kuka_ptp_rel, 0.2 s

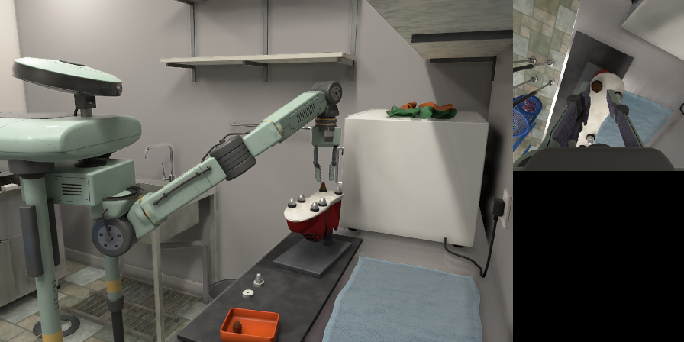R joints -5 123 -89 42 -67 114 134, 750 299 1147, 1 1 -100, 99 15 1, 27. Torso joints 616. Base. Camera 779 -895 1406, -19 96 -21, 98 20 0

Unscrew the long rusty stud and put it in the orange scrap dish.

PTP_REL {A1 0.49, A2 -0.18, A3 0.14, A4 0.88, A5 0.13, A6 -0.38, A7 0.38}
